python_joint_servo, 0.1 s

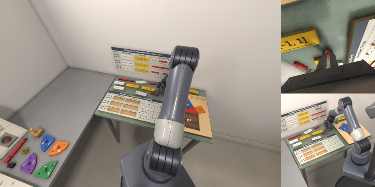R joints 40 56 79 32 52 -116, 499 -251 19, 24 34 -91, -81 58 0, 13. Torso joints 497. Base. Camera 11 119 719, 59 -28 -76, -42 -91 0
arm.servo_j([0.704, 0.980, 1.370, 0.554, 0.907, -2.027])
arm.gripper.move(0.013)
torso.move(0.497)
base.move(0.000, 0.000, 0.000)

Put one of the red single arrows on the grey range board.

arm.servo_j([0.704, 0.936, 1.377, 0.539, 0.940, -2.003])
arm.gripper.move(0.000)
